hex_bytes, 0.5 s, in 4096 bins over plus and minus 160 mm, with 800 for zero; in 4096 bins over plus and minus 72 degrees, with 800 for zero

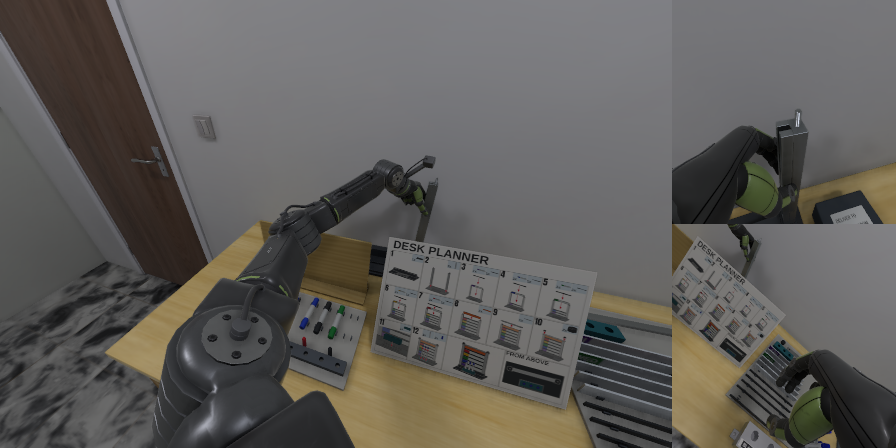R 499 249 14, 0 100 0, 22 0 98, 36, tips 15 21 124, 24 72 125, 6 73 125, -10 40 66, -22 39 60. L 285 382 670, 56 82 -13, -28 4 -96, 16, tips 15 -31 124, 23 -62 125, 6 -63 125, -10 -43 56, -22 -42 51. Base. Head 58 33. Camera 617, 0 55 84, 100 0 0

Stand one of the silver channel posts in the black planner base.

800800800800800800A0280080080080080080080080080080080080080080080079F7F2873800800800FB180E801800800800800800800800800800800800800800800800800800800
